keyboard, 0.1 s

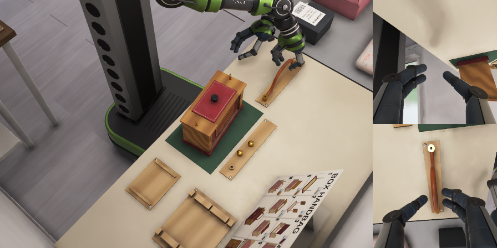R 295 1149 903, 0 100 0, -76 0 65, 28, tips 0 -23 146, 12 21 147, -12 22 146. L 143 1198 999, -72 57 -40, 37 -17 -91, 32, tips 0 25 146, 12 -24 147, -12 -24 147. Base. Camera 2039, -4 86 50, 100 4 0

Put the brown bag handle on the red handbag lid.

R> f1 s1 x1
